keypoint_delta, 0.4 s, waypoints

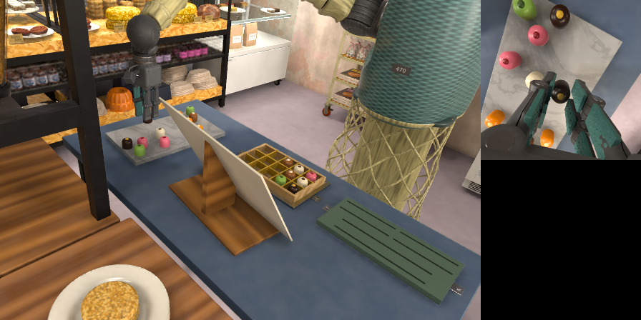R -233 495 997, 0 100 -1, -77 1 64, 25. Camera 586, 5 54 84, 100 -10 0

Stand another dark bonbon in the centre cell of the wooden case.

R634489454497500503505500499
